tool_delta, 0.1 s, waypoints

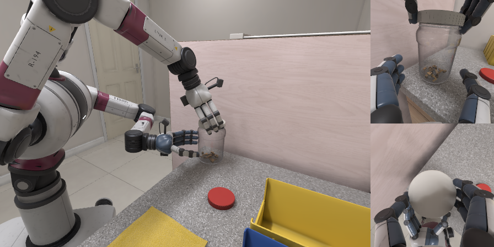R 89 242 649, 43 90 7, 15 0 -99, 90, tips 0 -54 145, 23 50 147, 0 53 147, -23 46 147. L 33 340 661, 100 7 -3, -3 0 -100, 118, tips 0 69 144, 23 -68 146, 0 -67 146, -23 -68 146. Camera 404, 0 35 93, 100 1 0

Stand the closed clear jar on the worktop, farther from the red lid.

R538542521499499502486t500531497i500481499m500479499r500485499 L515501461501500500499t500500500i500500500m500500500r500500500
